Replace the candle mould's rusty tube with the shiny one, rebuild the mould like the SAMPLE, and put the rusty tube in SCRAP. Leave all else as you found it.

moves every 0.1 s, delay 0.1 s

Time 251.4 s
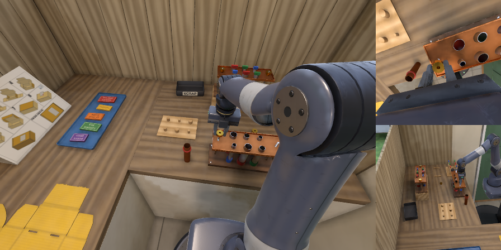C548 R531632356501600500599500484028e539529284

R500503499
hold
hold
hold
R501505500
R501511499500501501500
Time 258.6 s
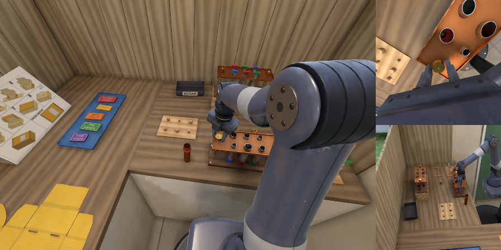C548 R531638356500600500580500440036e539531287

R500499500500468500500
R500500500500484501500
hold
R501500499500500500500
hold
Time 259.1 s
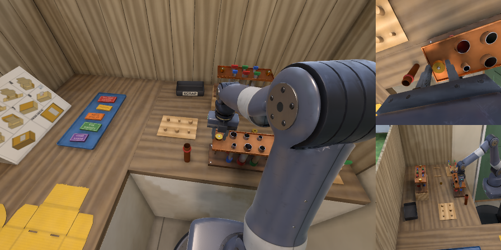C548 R531638356500600500599500485036e539531287

hold
R501499499500500500484
hold
hold
hold
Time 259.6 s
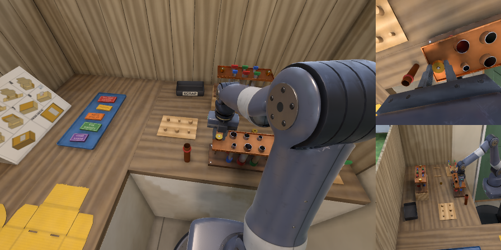C548 R531638356500600500599500485029e539531287

R500499500500510500500
R500499500500528500500
R500499500500542500500
R500499500500552500500
R500499500501556500500
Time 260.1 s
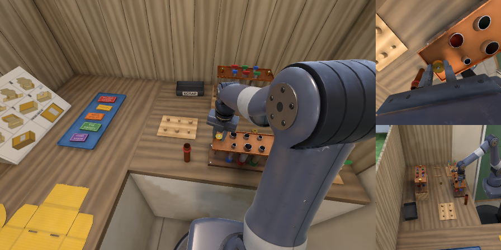C548 R531638356500600500587500451028e539531287

R500499500500557500500
R500499499500557500500
R500499499500557500500
R500499499500556500500
R500499499500557500500
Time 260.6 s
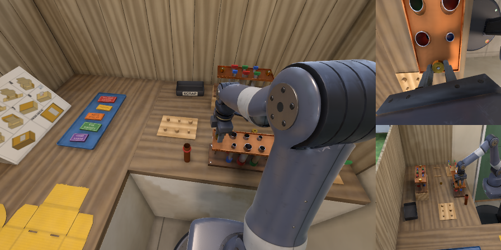C548 R531638356500600500499500400028e539531287

R500499499500558500500
R500499499500558500500
R500499499500557500500
R500499499500557500500
R500499499500557500500
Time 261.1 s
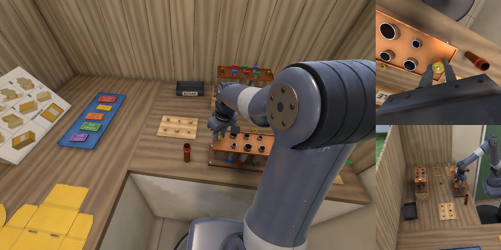C548 R531638356500600500412500453028e539531287

R500499499500558500500
R500499499500557500500
R500499499500557500500
R500498499500556500500
R500498499500557500500
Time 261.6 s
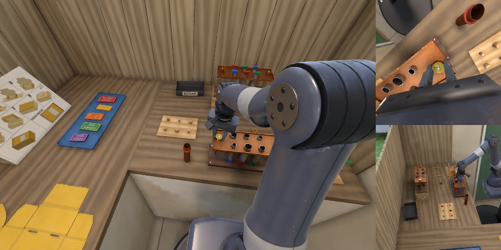C548 R531638356500600500416500555028e539531287

R500498499500557500500
R500498499500557500500
R500498499500558500500
R500498499500558500500
R500498499500558500500
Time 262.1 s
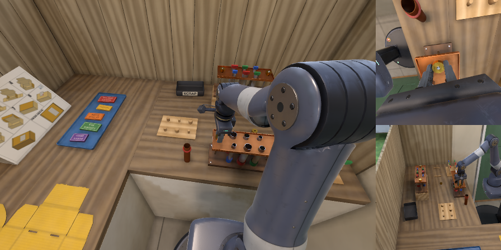C548 R531638356500600500507500600028e539531287

R500498499500557500500
R500498499500553500500
R500498499500546500500
R500498500500533500500
R500498500500515500500
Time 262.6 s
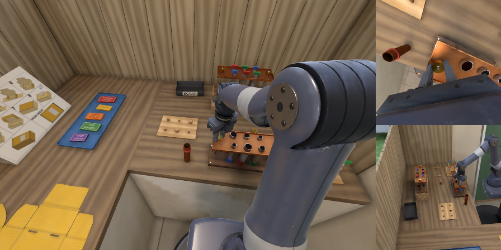C548 R531638356500600500584500555028e538531287

hold
hold
R500498500500500500514
R500498500500500500508
hold
